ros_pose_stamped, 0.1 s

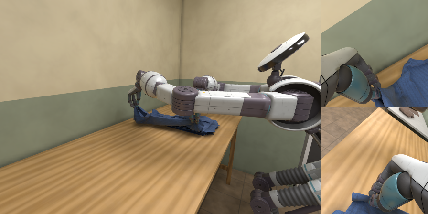R 553 167 117, 0 -14 -99, 2 99 -14, 0, tips 20 48 154, 28 65 156, 6 63 154. L 1021 236 168, 0 -7 -100, -100 0 0, 0, tips 22 -49 154, 30 -67 156, 6 -62 153. Base. Camera 206 1107 454, 54 -81 -24, -83 -56 0
right_pose: {position: {x: 0.5526, y: 0.1674, z: 0.1174}, orientation: {x: -0.012, y: -0.998, z: 0.069, w: 0.001}}
right_gripper: {position: 0.0000}
right_thumb: {thumb_x: 0.0201, thumb_y: 0.0479, thumb_z: 0.1541}
right_index: {index_x: 0.0279, index_y: 0.0654, index_z: 0.1556}
right_middle: {middle_x: 0.0055, middle_y: 0.0635, middle_z: 0.1539}
left_pose: {position: {x: 1.0208, y: 0.2357, z: 0.1680}, orientation: {x: 0.706, y: -0.708, z: 0.025, w: 0.022}}
left_gripper: {position: 0.0000}
left_thumb: {thumb_x: 0.0217, thumb_y: -0.0488, thumb_z: 0.1542}
left_index: {index_x: 0.0305, index_y: -0.0666, index_z: 0.1555}
left_middle: {middle_x: 0.0062, middle_y: -0.0625, middle_z: 0.1531}
base: {forward: 0.0000, left: 0.0000, turn_left: 0.000}

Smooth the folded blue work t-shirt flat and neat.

right_pose: {position: {x: 0.5535, y: 0.1515, z: 0.1228}, orientation: {x: -0.012, y: -0.998, z: 0.055, w: 0.002}}
right_thumb: {thumb_x: 0.0235, thumb_y: 0.0715, thumb_z: 0.1454}
right_index: {index_x: 0.0285, index_y: 0.0477, index_z: 0.1486}
right_middle: {middle_x: 0.0066, middle_y: 0.0588, middle_z: 0.1507}
left_pose: {position: {x: 1.0207, y: 0.2035, z: 0.1813}, orientation: {x: 0.706, y: -0.708, z: 0.008, w: 0.009}}
left_thumb: {thumb_x: 0.0236, thumb_y: -0.0721, thumb_z: 0.1455}
left_index: {index_x: 0.0291, index_y: -0.0507, index_z: 0.1492}
left_middle: {middle_x: 0.0065, middle_y: -0.0593, middle_z: 0.1515}
base: {forward: -0.0001, left: 0.0000, turn_left: 0.000}
